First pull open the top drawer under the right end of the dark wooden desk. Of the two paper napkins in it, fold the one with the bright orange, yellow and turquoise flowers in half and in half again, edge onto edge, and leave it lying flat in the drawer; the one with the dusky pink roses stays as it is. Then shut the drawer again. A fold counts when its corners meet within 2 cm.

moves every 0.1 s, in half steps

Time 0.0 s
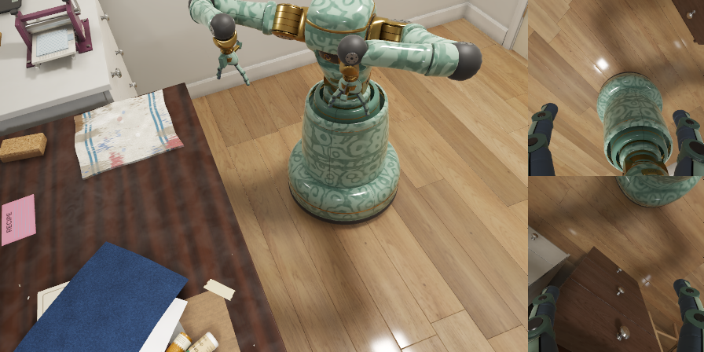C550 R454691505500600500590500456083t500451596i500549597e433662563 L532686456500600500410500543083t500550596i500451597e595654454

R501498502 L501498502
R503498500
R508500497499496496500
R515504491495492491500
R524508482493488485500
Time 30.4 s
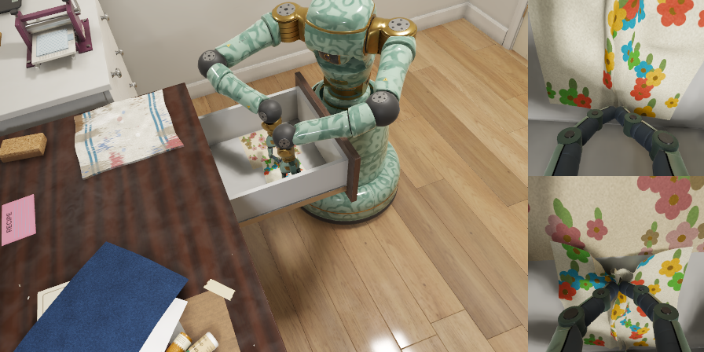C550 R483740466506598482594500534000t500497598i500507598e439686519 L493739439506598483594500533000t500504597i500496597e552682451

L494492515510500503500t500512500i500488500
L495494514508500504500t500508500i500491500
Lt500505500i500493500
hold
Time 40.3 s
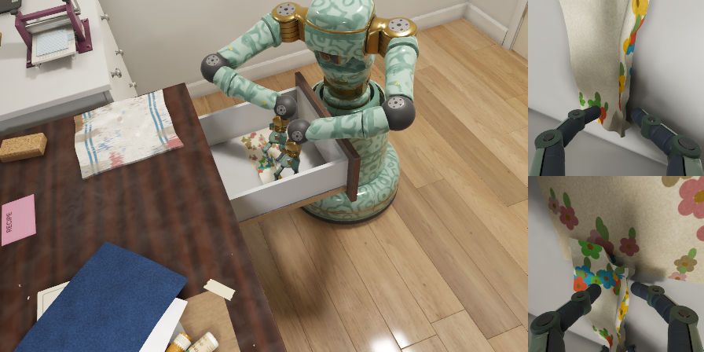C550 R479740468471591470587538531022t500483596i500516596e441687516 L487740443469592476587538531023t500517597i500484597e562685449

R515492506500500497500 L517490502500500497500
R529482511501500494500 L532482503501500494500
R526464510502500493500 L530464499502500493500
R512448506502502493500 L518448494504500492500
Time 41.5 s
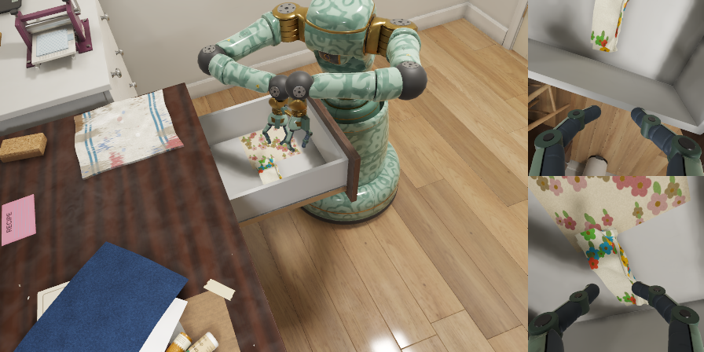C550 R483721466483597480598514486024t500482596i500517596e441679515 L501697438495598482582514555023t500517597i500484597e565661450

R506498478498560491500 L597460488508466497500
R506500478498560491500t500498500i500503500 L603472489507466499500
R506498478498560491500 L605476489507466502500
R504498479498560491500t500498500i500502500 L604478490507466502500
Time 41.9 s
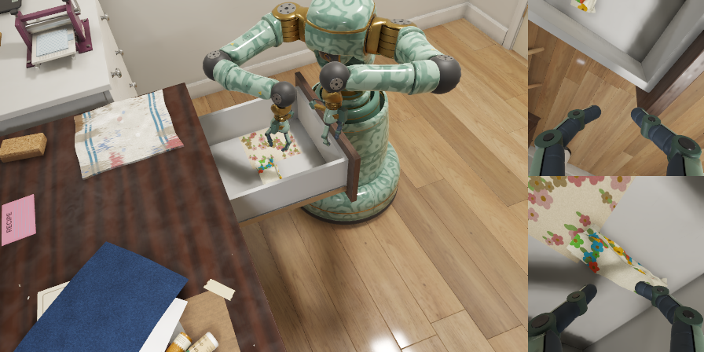C550 R484721461482598487583508444029t500480596i500520596e445681510 L523691436498599487566511574023t500517597i500484597e583659450

R504498479498560491500 L604476490508466501500
R503498478498560491500t500498500i500502500 L604476490507466499500
R504498479497558492500 L604478490506466501500
R504498482497554492500e515502483 L604478490506468501500
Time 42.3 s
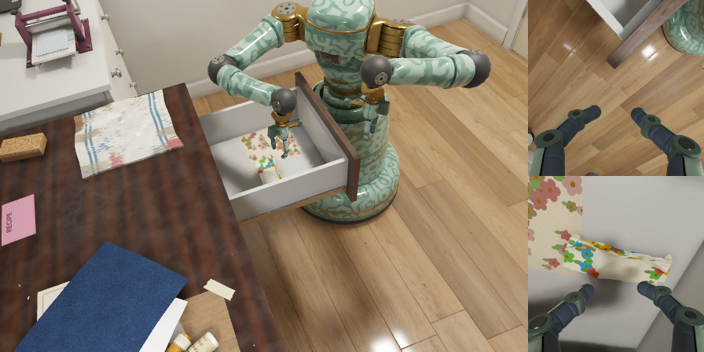C550 R485721456484599493552502414032t500478596i500521596e448683506 L545687433500600492545507589023t500517597i500484597e601660455

R503498485498544494500e513500487 L604476490508468501500e567506534
R501498489498534494500e510502490 L601476490508466501500e560506535
R501500494498520497500 L601478490506466501500e551510533
L597478491506468501500e546512533
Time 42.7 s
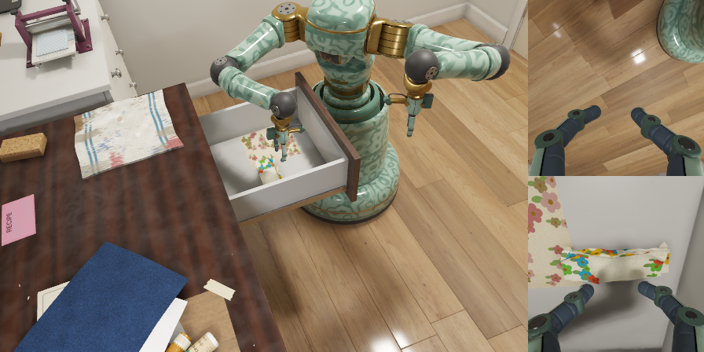C550 R485721454486599495532500405033t500478596i500522596e450683504 L567682431500600497522503598023t500517597i500484597e615662463

R500498503500500500500 L581480493506474501500
R500498503 L559486495503480500500
L532492498
L511496501500496500500
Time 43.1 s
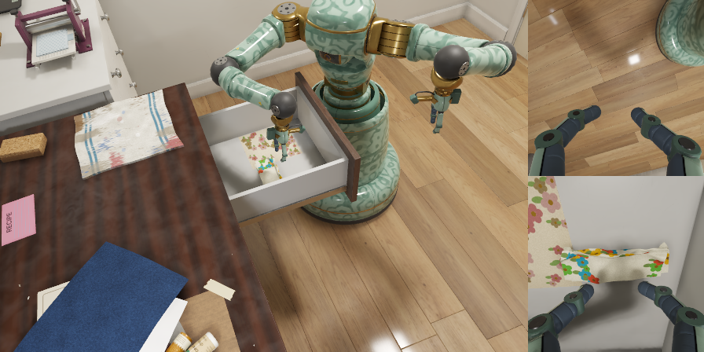C550 R485721454486599495533500405033t500478596i500522596e450683504 L578680430500600499510501599023t500517597i500484597e621664468

hold
hold
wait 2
L497496502
R498498504 L495496504
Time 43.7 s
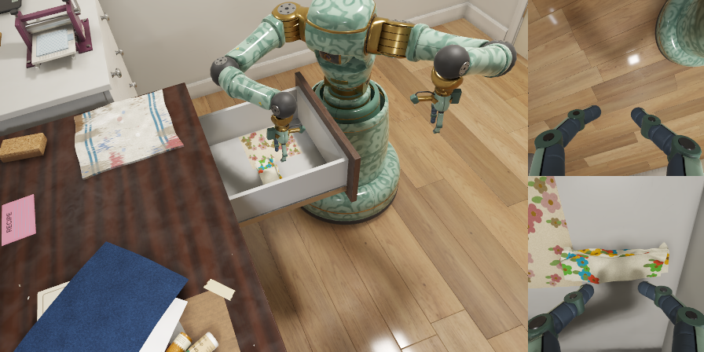C550 R485721454486599495533500405033t500478596i500522596e450683504 L578680430500600500510500600023t500517597i500484597e621664468

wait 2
L498498501
hold
R498500501500492500500t500505500i500495500
R496504501500480500500
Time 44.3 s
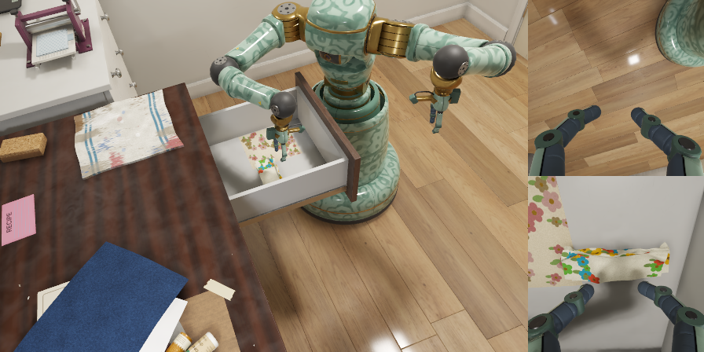C550 R485721454486599495535500406031t500479596i500521596e450683504 L578680430500600500510500600023t500517597i500484597e621664468

R493510501500466497500t500505500
R490514500500452497500t500505500i500496500
R487516500500442497500t500504500i500496500
R487518500500438497500t500501500i500498500
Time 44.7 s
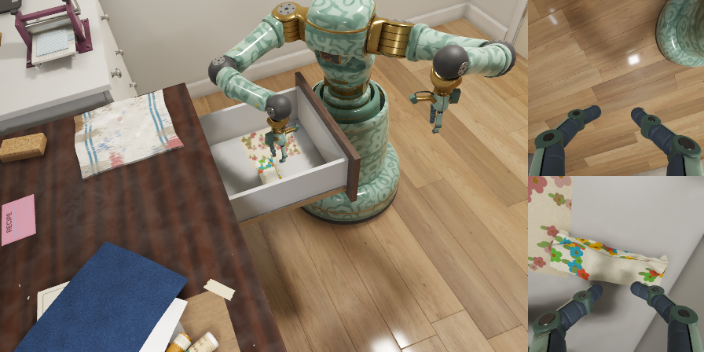C550 R483724454490599492563500423019t500485596i500515596e448684507 L578680430500600500510500600023t500517597i500484597e621664468

R487520500500436497500t500506498i500491497
R487520500502434499500t500502500i500498500
R487518500502432499500t500506498i500493498
R489518499500432497500t500501500i500500501e493502511
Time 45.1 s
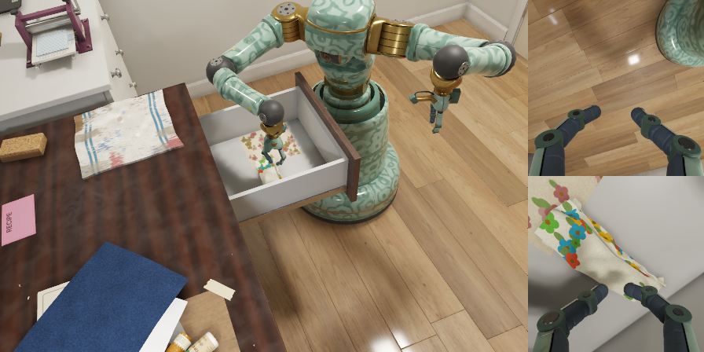C550 R481728453496599489592499461010t500489595i500510595e446686510 L578680430500600500510500600023t500517597i500484597e621664468

R488520497500432497500t500498501i500502501e493502511
R486520498500434497500e495506509
R487520500500438497500t500497501e498508504 L500498503
R489520499500442497500
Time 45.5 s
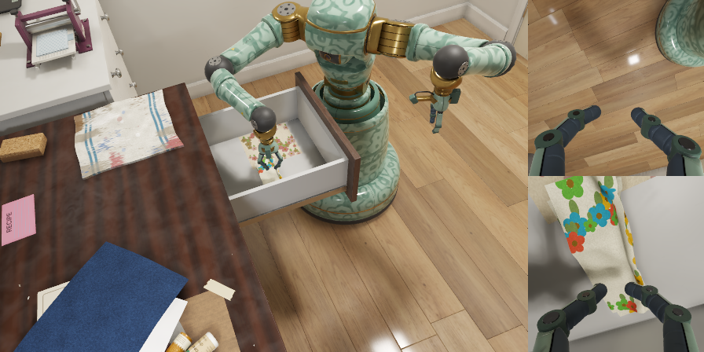C550 R478733452504599490600497508013t500488596i500512596e445687512 L578680430500600500510500600023t500517597i500484597e621664468

R492526499500454497500
R496532501500470500500
R497534502500482500500
R498534501
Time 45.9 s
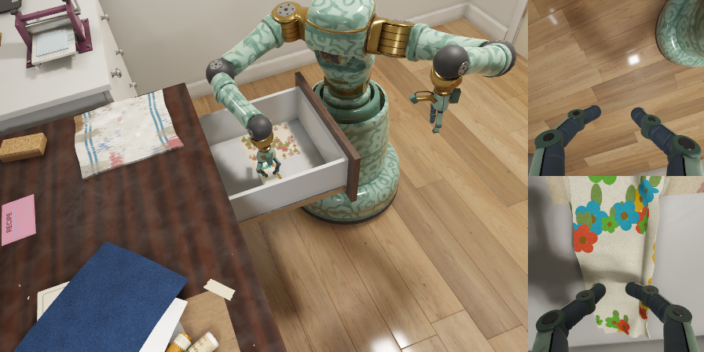C550 R477740452507599492594496533014t500487596i500512596e445690512 L578680430500600500510500600023t500517597i500484597e621664468

R498524501
R500510503
hold
hold
R502500503t500497500i500503500
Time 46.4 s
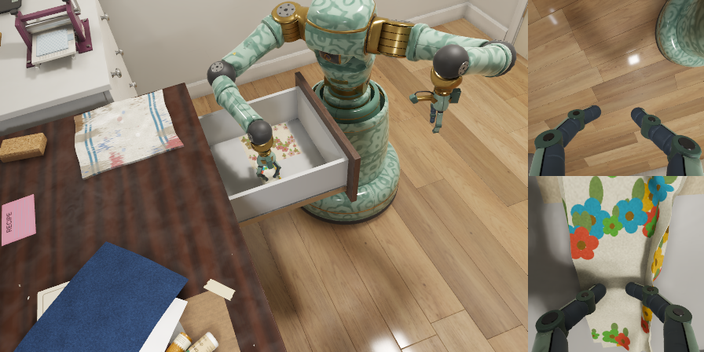C550 R477743452507599492594496534014t500487596i500512596e445691512 L578680430500600500510500600023t500517597i500484597e621664468

R505502504t500494500i500505500
R505502504t500493500
R505500504t500492501i500506501
R505500504t500492501
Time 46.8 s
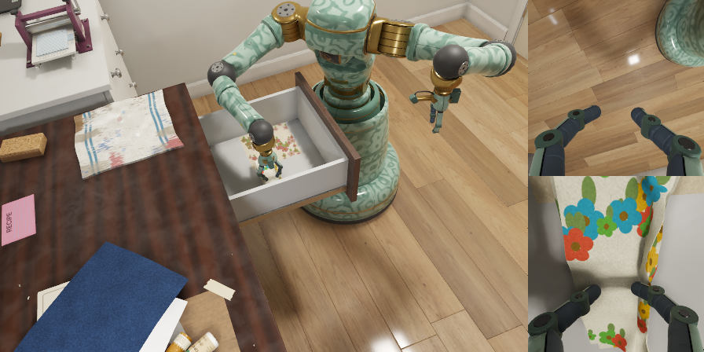C550 R478743452507599492594496533023t500483595i500517597e446691512 L578680430500600500510500600023t500517597i500484597e621664468

R505500504t500490501i500505500
R505500504t500491501i500504500
R505500506t500489501i500506500
R505500506
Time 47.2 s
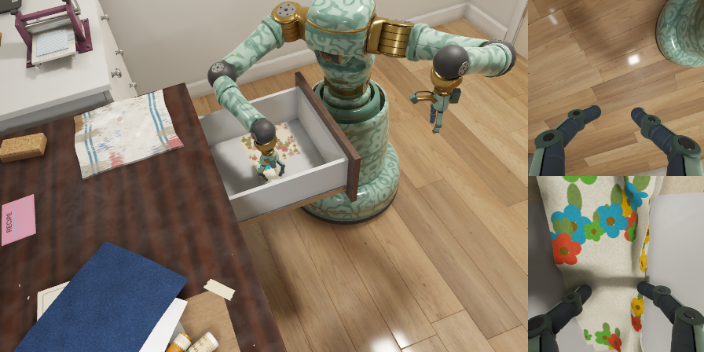C550 R479743453507599491594496534036t500475596i500522597e446691512 L578680430500600500510500600023t500517597i500484597e621664468

R504500505t500490500i500505500
R505502504
R505500504t500492500i500505500
R504500505t500495500
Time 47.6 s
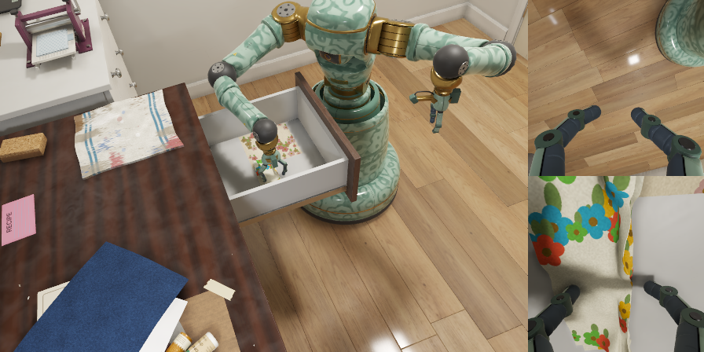C550 R480743453507599492594496534050t500466596i500527597e446692511 L578680430500600500510500600023t500517597i500484597e621664468

R504500505t500495500i500505500
R505500504
R505500504t500496500i500505500
R504500505
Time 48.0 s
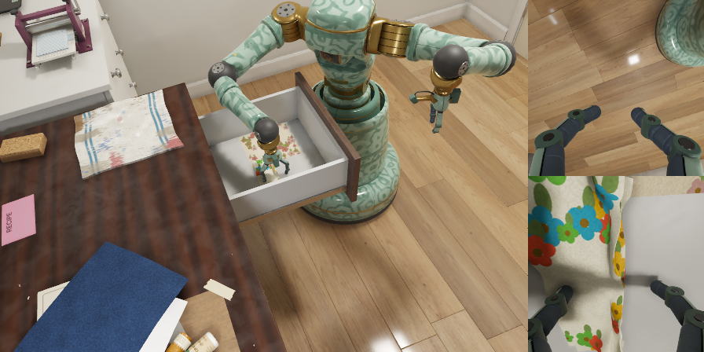C550 R481743454507599492594496533060t500461596i500532597e446692511 L578680430500600500510500600023t500517597i500484597e621664468

R504500505t500497500i500505500
R505500504
R505500504t500500499
Rt500502500
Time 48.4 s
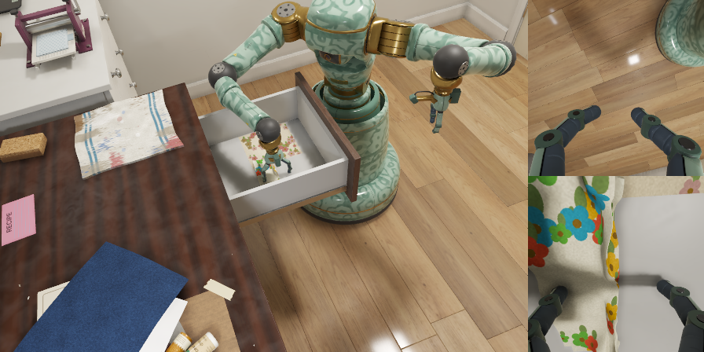C550 R482743454507599492594496533068t500457596i500536597e446692511 L578680430500600500510500600023t500517597i500484597e621664468

Rt500504501
Rt500504501
Rt500505501
Rt500506501
Rt500506501
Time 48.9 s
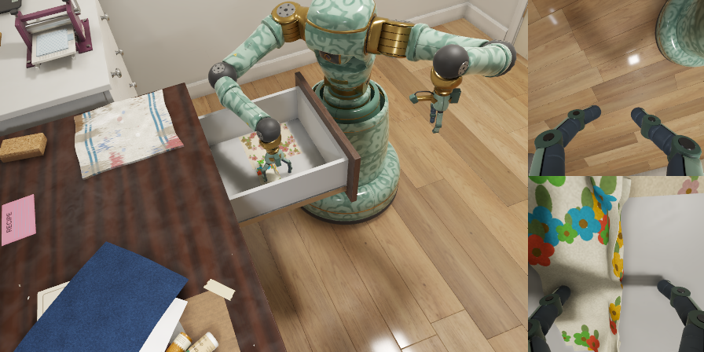C550 R482743454507599492594496533065t500461596i500537597e446692511 L578680430500600500510500600023t500517597i500484597e621664468

Rt500506501
hold
Rt500505501
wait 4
R501478504500502500500
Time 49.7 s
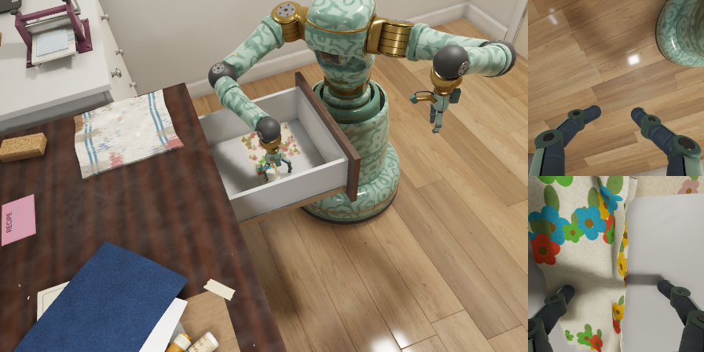C550 R482742454507599492594496533062t500464597i500537597e446692511 L578680430500600500510500600023t500517597i500484597e621664468

R501456504500506500500t500508500i500495500
R500458503500522500500t500510500i500489500
R501472502500540500500i500489500
R501486502498552501500t500505500i500489500
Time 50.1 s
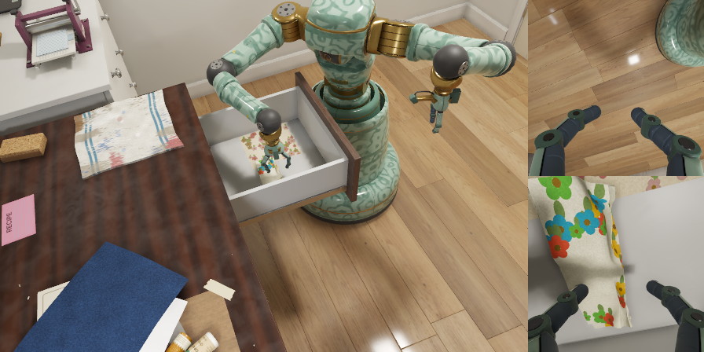C550 R483735454504599490599497513042t500474597i500527597e446689511 L578680430500600500510500600023t500517597i500484597e621664468

R501496502498558501500t500504500i500488500e504496495
R500500503498560501500t500504500i500488500
R500500503500560503500t500511500i500489500
R501500502500558503500t500511500i500494500
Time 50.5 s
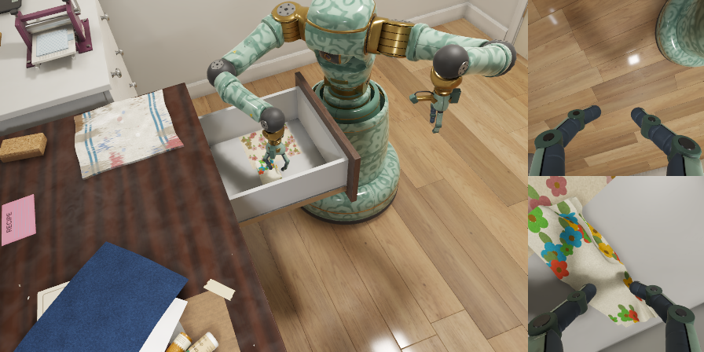C550 R482735454498599489595499470021t500482597i500514597e446689510 L578680430500600500510500600023t500517597i500484597e621664468

R502500503500558503500t500504499i500494498
R502500503498560501500t500507497i500487495
R501500502498560501500t500502500i500499500
R500500503500560503500i500503501
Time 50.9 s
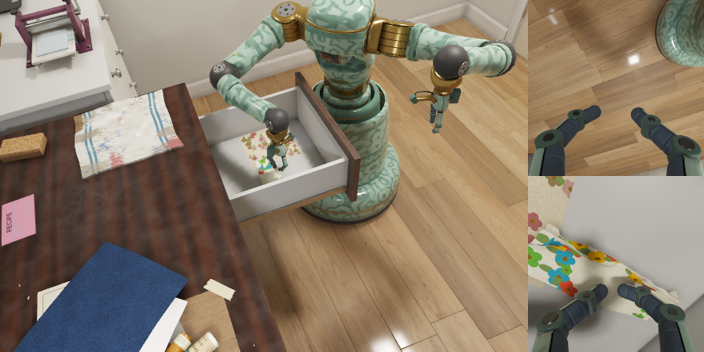C550 R483736454492599491573500432008t500488596i500507595e448690509 L578680430500600500510500600023t500517597i500484597e621664468

R500500503500558503500
R501500502498556501500i500503501
R501502502498552501500e510502490
R500512503500540503500
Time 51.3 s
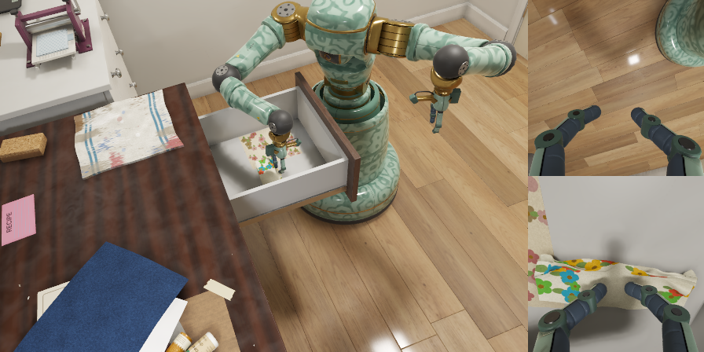C550 R483736454487599494542500409013t500488597i500512597e450691507 L578680430500600500510500600023t500517597i500484597e621664468

R498522501500528503500
R498528501498514501500
R500526503
R500516503
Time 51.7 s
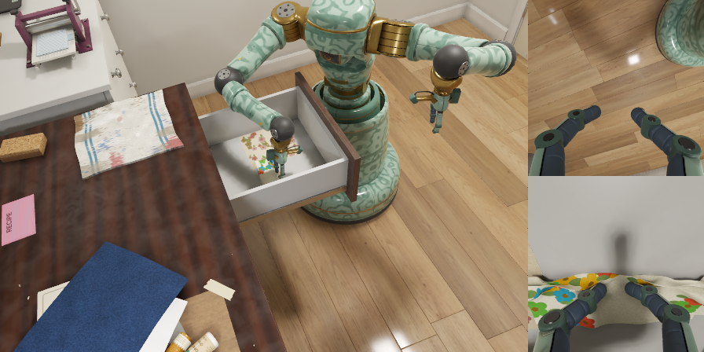C550 R483742454486599495533500406013t500488597i500512597e451694507 L578680430500600500510500600023t500517597i500484597e621664468

hold
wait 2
R501500502t500497500i500503500
R501502502t500495500i500506500
Rt500495500
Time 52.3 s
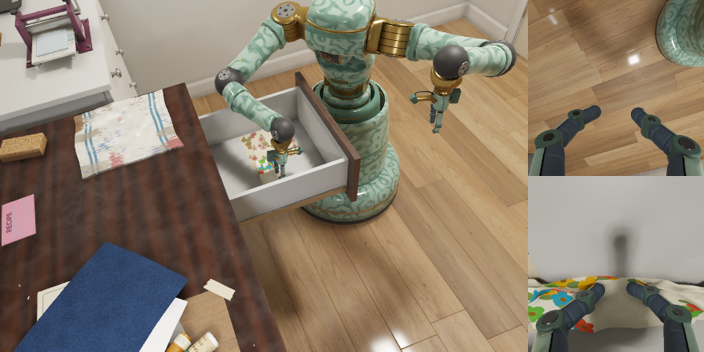C550 R483743454486599495533500406018t500485597i500514597e451695507 L578680430500600500510500600023t500517597i500484597e621664468

hold
R502498503i500503500
Rt500495499i500506500
Rt500496500
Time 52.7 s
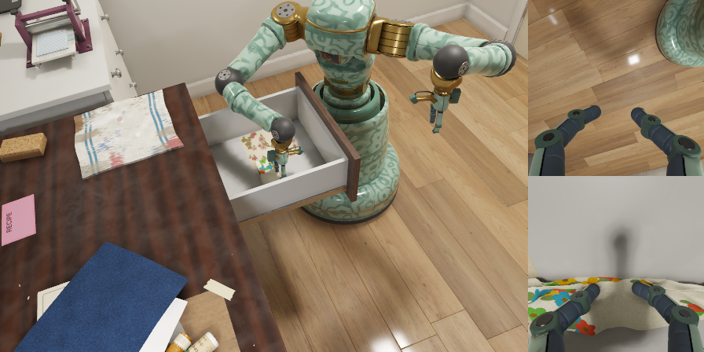C550 R483743454486599495533500406025t500481596i500518597e451695507 L578680430500600500510500600023t500517597i500484597e621664468

Ri500503500
hold
Rt500497500i500503500
hold
Rt500498500i500502500
hold
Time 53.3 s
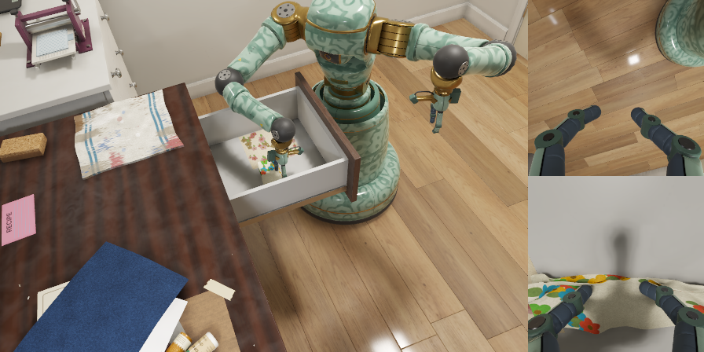C550 R483743454486599495533500406036t500476597i500523597e451695507 L578680430500600500510500600023t500517597i500484597e621664468

Rt500497500i500503500
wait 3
Rt500497500i500504500
hold
hold
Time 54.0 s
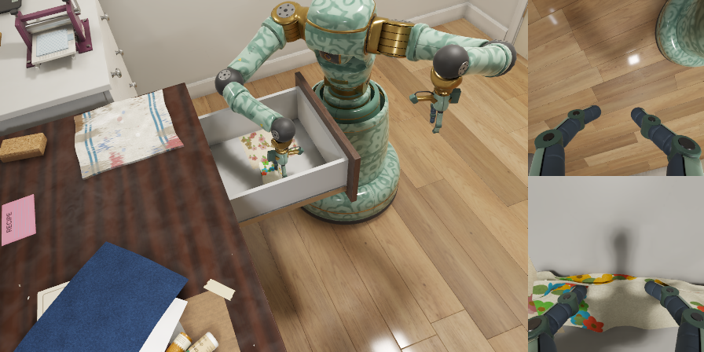C550 R483743454486599495533500406045t500472596i500528597e451695507 L578680430500600500510500600023t500517597i500484597e621664468

hold
Rt500497500i500504500
hold
Rt500497500
hold
Rt500496500i500503500
Rt500497500i500503500
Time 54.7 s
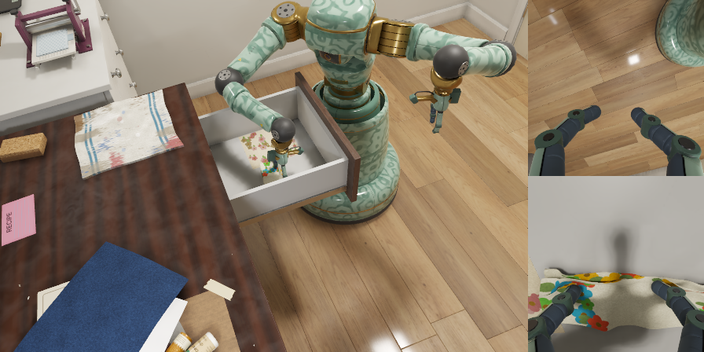C550 R483743454486599495533500406054t500467597i500532597e451695507 L578680430500600500510500600023t500517597i500484597e621664468

hold
hold
Rt500497500i500504500
hold
hold
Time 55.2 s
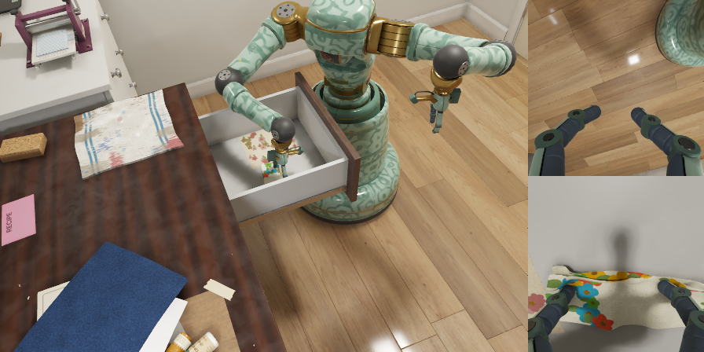C550 R483743454486599495533500406064t500462597i500538597e451695507 L578680430500600500510500600023t500517597i500484597e621664468

Ri500501500
Rt500497500i500503500
hold
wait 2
Rt500496500i500504500
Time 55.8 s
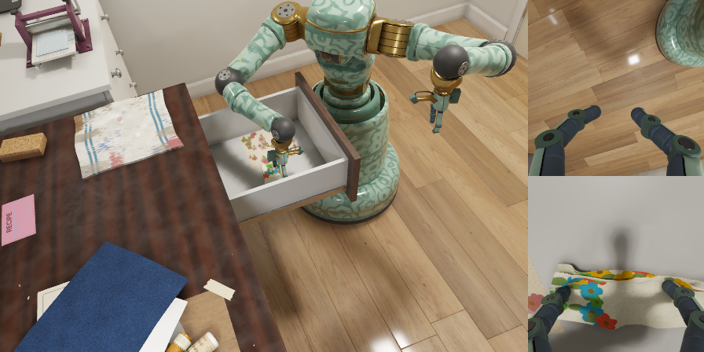C550 R483743454486599495533500406070t500459597i500540597e451695507 L578680430500600500510500600023t500517597i500484597e621664468

hold
hold
hold
Rt500497500i500503500
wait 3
Rt500497500i500503500
hold
